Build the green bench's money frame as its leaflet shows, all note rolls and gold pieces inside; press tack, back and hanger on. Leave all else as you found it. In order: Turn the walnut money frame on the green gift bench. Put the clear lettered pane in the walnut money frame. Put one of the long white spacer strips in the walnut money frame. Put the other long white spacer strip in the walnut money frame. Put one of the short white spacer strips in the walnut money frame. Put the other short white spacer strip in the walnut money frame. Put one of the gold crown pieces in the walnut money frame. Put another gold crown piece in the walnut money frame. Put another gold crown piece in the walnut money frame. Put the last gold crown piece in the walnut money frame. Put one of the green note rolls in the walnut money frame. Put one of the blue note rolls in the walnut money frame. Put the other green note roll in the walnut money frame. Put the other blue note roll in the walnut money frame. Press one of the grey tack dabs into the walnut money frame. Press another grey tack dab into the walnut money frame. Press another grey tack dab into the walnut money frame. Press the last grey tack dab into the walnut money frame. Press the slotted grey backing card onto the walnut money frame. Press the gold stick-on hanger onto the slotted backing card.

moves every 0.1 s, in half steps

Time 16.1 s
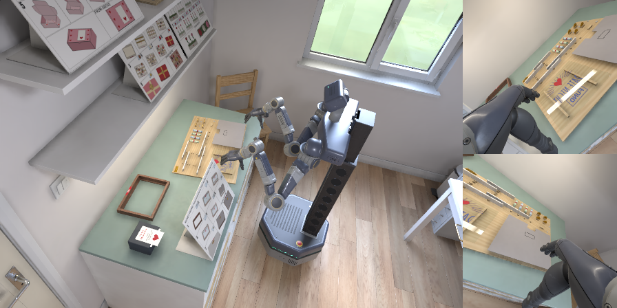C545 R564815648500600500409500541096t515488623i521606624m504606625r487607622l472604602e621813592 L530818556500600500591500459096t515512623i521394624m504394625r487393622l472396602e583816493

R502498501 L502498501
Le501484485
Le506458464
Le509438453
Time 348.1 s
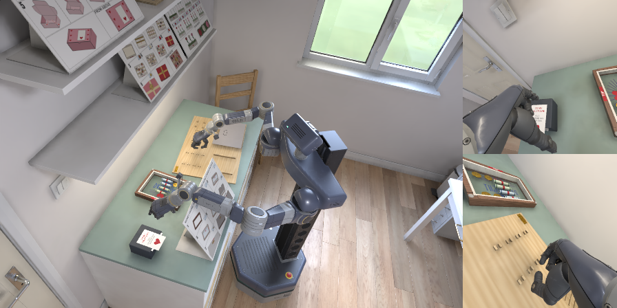C545 R479837605502600501401502484007t518532606i518563608m506544574r490540566l479539560e578774632 L444802458496599513599502517064t515507625i515399625m506456574r491460566l479460560e543751420

R520500571502536501500e528482498
R520500571501536503500e528488498
R518500570501536503500e523492498
R519502568500536500500e509470495
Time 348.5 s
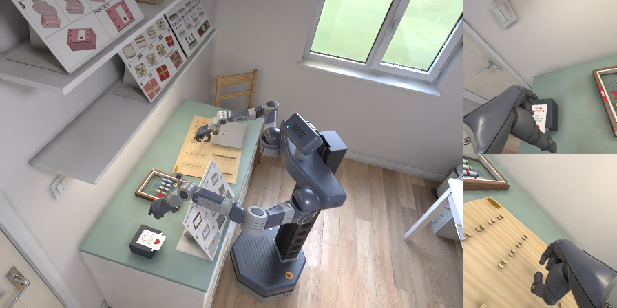C545 R483837621501600501401501512007t518531606i518563608m506544574r490540566l479539560e585771631 L444802458496599513599502517064t515507625i515399625m506456574r491460566l479460560e543751420

R520502571502536501500e500444491
R519500568501534503500e496444489
R514500546501524503500e494468493
R507498519
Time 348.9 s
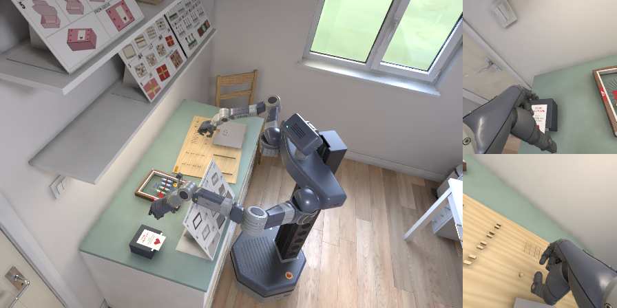C545 R486838635500600501406500535007t518531606i518563608m506544574r490540566l479539560e585761629 L444802458496599513599502517064t515507625i515399625m506456574r491460566l479460560e543751420

R504498502
hold
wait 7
R504498497
hold
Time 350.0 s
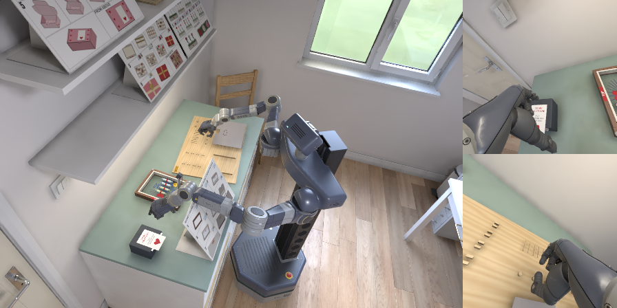C545 R486838635500600501406500535007t518531606i518563608m506544574r490540566l479539560e585761629 L444802458496599513599502517064t515507625i515399625m506456574r491460566l479460560e543751420

hold
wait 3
L506498496
hold
hold
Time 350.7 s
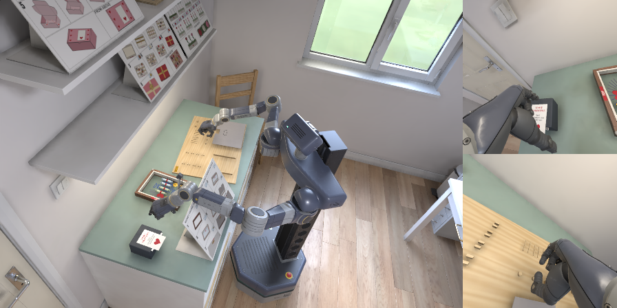C545 R486838635500600501406500535007t518531606i518563608m506544574r490540566l479539560e586761629 L445801458496599513598502517064t515507625i515399625m506456574r491460566l479460560e544750419

L503498499
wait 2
R501498507500508500500
R500498520500516500500
R498500532502526501500
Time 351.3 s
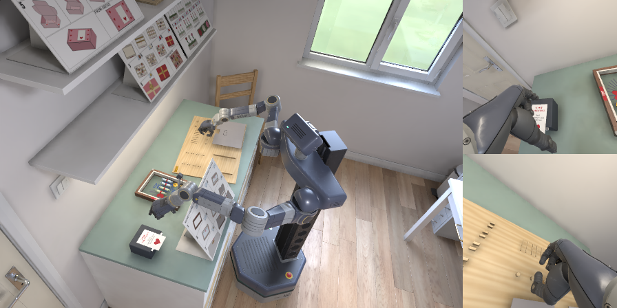C545 R486838637500600501409500541007t518531606i518563608m506544574r490540566l479539560e585760629 L445801458496599513599502517064t515507625i515399625m506456574r491460566l479460560e544750419

R497500543501532503500t500499500i500501499
R497500549501536503500
R500500551502538501500e473496501
R503500555502538501500e478496501
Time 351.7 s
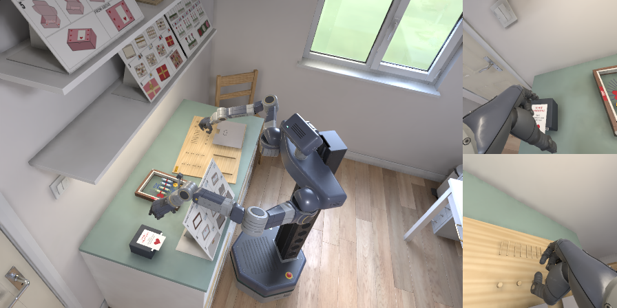C545 R485838648500600502423499563009t518530606i518564607m506544574r490540566l479539560e581760630 L445801458496599513599502517064t515507625i515399625m506456574r491460566l479460560e544750419

R507500561501538503500e479502501 L504498497
R517502568501536503500e486508502
R528502577502536501500e492512503
R535502585502536501500e496512503
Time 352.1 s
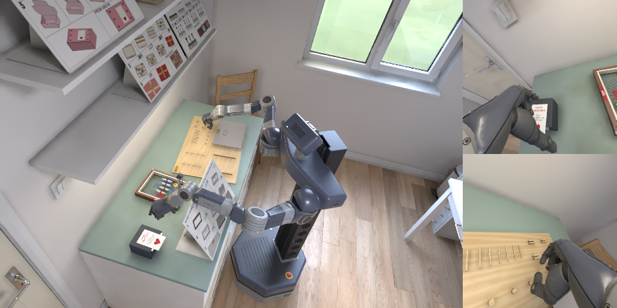C545 R488839663499600503443497582009t518530606i518564607m506544574r490540566l479539560e578762630 L445801458496599513599502517064t515507625i515399625m506456574r491460566l479460560e544750419

R538502589502534501500e495510502
R540502589502534501500e492514503
R539502587502534501500e488518503
R532500573502528501500e486516502
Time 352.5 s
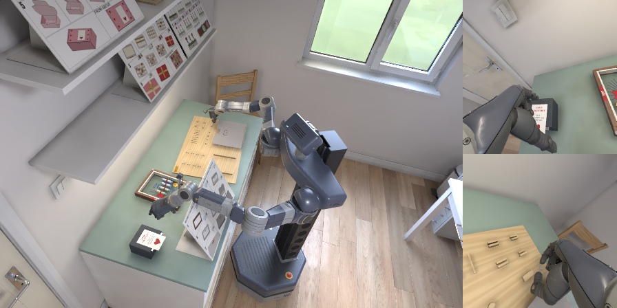C545 R496840683499600503467497594009t518530606i518564607m506544574r490540566l479539560e577765631 L445801458496599513599502517064t515507625i515399625m506456574r491460566l479460560e544750419

R523500550502518501500e486512502
R513498528502510501500
R506498510
hold
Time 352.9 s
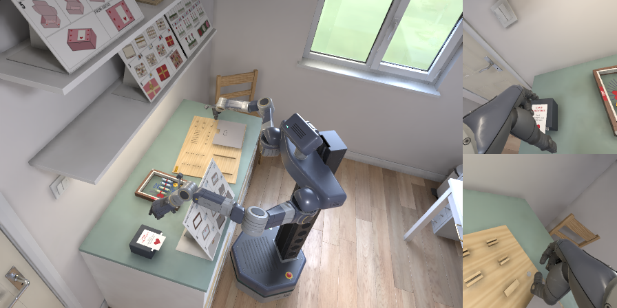C545 R499840691499600504476496597009t518530606i518564607m506544574r490540566l479539560e575766631 L445801458496599513599502517064t515507625i515399625m506456574r491460566l479460560e544750419

hold
hold
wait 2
R502512496
R502526496
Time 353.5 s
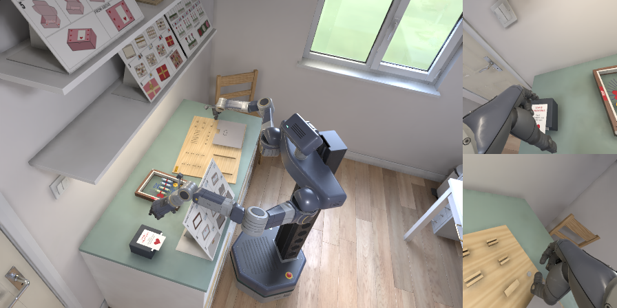C545 R499841691499600504476496597009t518530606i518564607m506544574r490540566l479539560e575767631 L445801458496599513599502517064t515507625i515399625m506456574r491460566l479460560e544750419

R502536496
R504536497
R504530497
R504522497
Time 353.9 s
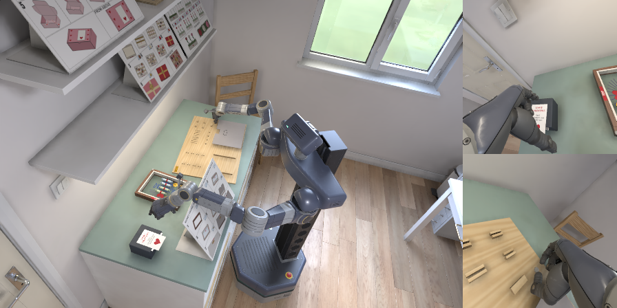C545 R499849690499600504475496597009t518530606i518564607m506544574r490540566l479539560e575771632 L445801458496599513599502517064t515507625i515399625m506456574r491460566l479460560e544750419

R503512499
hold
hold
Rt500504501i500497501
Ri500496501
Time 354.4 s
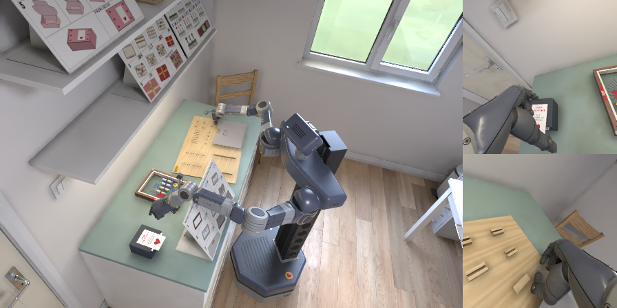C545 R499851690499600504475496597008t518531606i518563607m506544574r490540566l479539560e574772632 L445801458496599513599502517064t515507625i515399625m506456574r491460566l479460560e544750419

Ri500496501
Rt500502500i500495500
Rt500502500i501495500
Ri501495500
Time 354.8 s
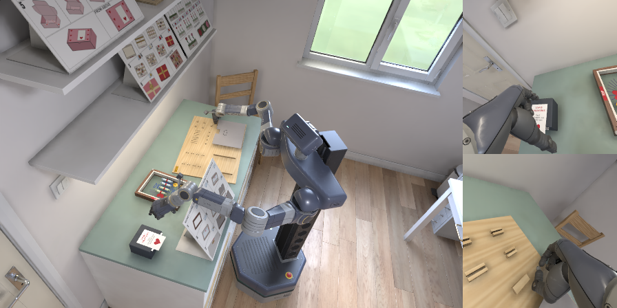C545 R499851690499600504476496597001t518535606i518557608m506544574r490540566l479539560e574772632 L445801458496599513599502517064t515507625i515399625m506456574r491460566l479460560e544750419

Rt500502500i501495500
Rt500499499i500499499
Rt500502498i500497498m500500497r500500497l500500498
R502502496
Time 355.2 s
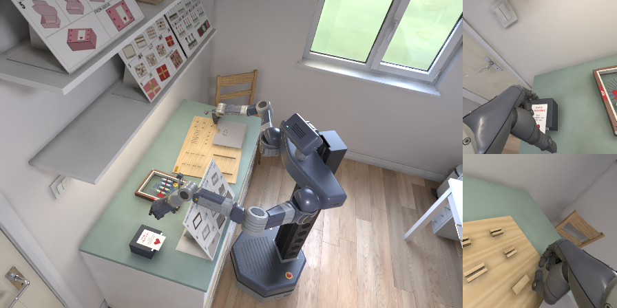C545 R499851691499600504476496597001t518535606i519556608m506544574r490540566l479539559e574772632 L445801458496599513599502517064t515507625i515399625m506456574r491460566l479460560e544750419

Rt500503499i500496499m500500497r500500497l500500497
Rm500500497r500500497
Rm500500497r500500497l501500498
Rm500500497r500500497l500500498
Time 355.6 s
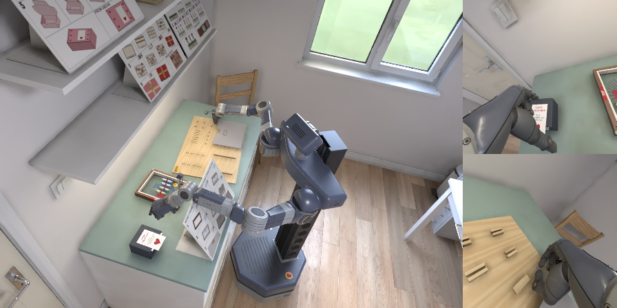C545 R499851690499600504476496597000t518535606i519556608m506544570r490540561l479539556e574772632 L445801458496599513599502517064t515507625i515399625m506456574r491460566l479460560e544750419

hold
R504498497m500500497r500501498l500500498
R504490497
R503480499e494484499
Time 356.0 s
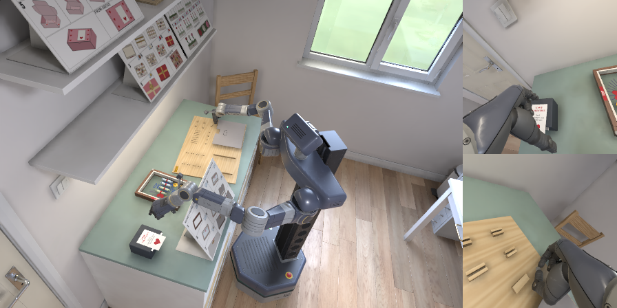C545 R499850690499600504476496597000t518534606i519556608m507544566r491541559l479540554e575772632 L445801458496599513599502517064t515507625i515399625m506456574r491460566l479460560e544750419

R501464498m500501498r499501499l500501499
R496454494502498501500
R486460478500490500500i500498498l500501499
R469470459500482500500t500502499m500499501r500500501l500500501
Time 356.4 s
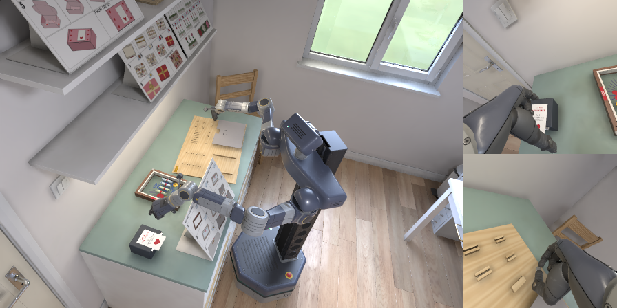C545 R497842687499600504471496596001t518534606i519556608m507545564r490542558l478541553e575767631 L445801458496599513599502517064t515507625i515399625m506456574r491460566l479460560e544750419

R451482439500474500500m500499502
R441488428500466500500m500499503e486490498
R439490423500464500500i500498499r500500501l501500501e481492498
R439490423500464500500e477496498
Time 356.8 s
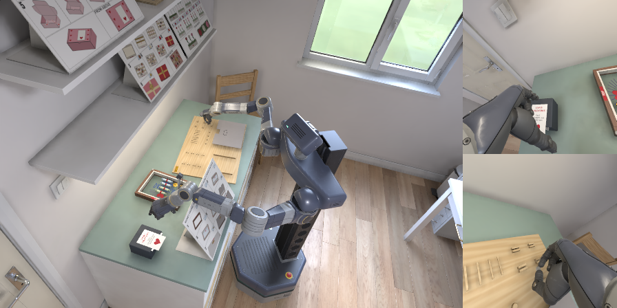C545 R484840672498600504448496585000t518534606i519556608m507544567r490541560l479540554e573765631 L445801458496599513599502517064t515507625i515399625m506456574r491460566l479460560e544750419

R437492422499464502500e477500498
R437492422499464502500e470500497
R437492422500464500500
R439494423500464500500
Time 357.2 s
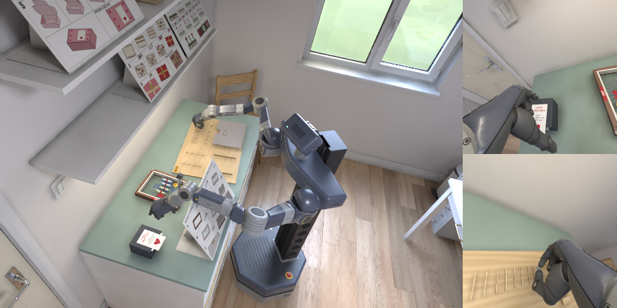C545 R469838655497600504427496568000t518534606i519556608m507544567r490541560l479540555e567764630 L445801458496599513599502517064t515507625i515399625m506456574r491460566l479460560e544750419

R439496423500464500500
R439496423500464500500e459512494
R437498422499464502500e453512491
R437498422499464502500e450518490
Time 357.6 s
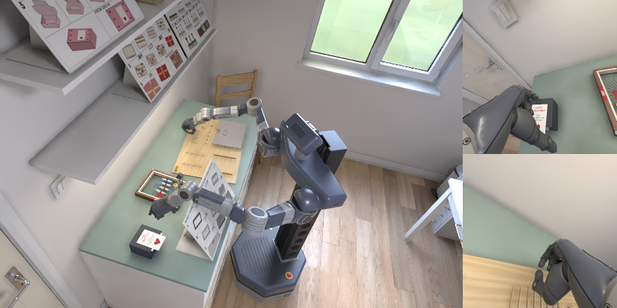C545 R455838638496600502411496545000t518534606i519556608m507544567r490541560l479540555e559767629 L445801458496599513599502517064t515507625i515399625m506456574r491460566l479460560e544750419

R438500424500464500500e449522487
R438500424500464500500e448524484
R439502423500464500500e445528481
R439502423500466500500e439530475
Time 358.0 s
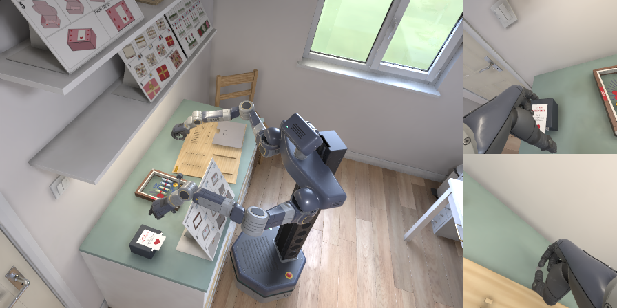C545 R441839621497600501402496519000t518534606i519556608m507544567r490541560l479540555e547772625 L445801458496599513599502517064t515507625i515399625m506456574r491460566l479460560e544750419

R439504423499466502500e440534472
R439504423499464502500e437536466
R440502425500464500500e434536458
R445502430502468501500e435532454
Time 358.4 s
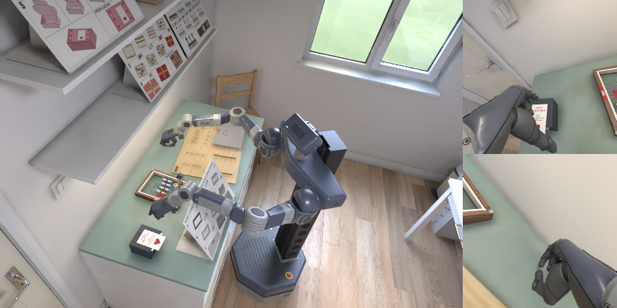C545 R427840604497600500400497493000t518534606i519556608m507544567r490541560l479540555e534779618 L445801458496599513599502517064t515507625i515399625m506456574r491460566l479460560e544750419

R458502445501474503500e448524460
R473500463499482502500
R488498483
hold
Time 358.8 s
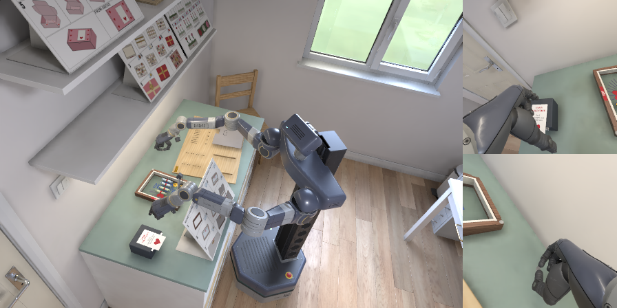C545 R421841598496600499402496482000t518534606i519556608m507544567r490541560l479540555e526783612 L445801458496599513599502517064t515507625i515399625m506456574r491460566l479460560e544751419

hold
hold
hold
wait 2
Le492520494
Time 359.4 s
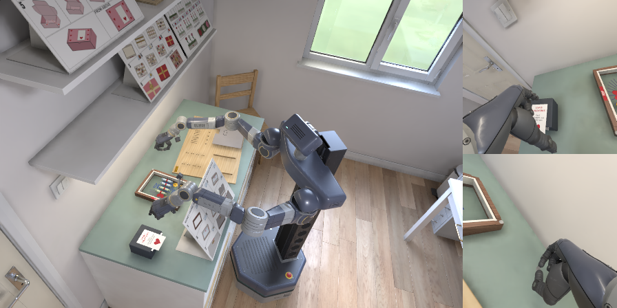C545 R421841598496600499402496482000t518534606i519556608m507544567r490541560l479540555e526783612 L445801458496599513599502517064t515507625i515399625m506456574r491460566l479460560e544751419

Le489532490
Le491536491
hold
hold
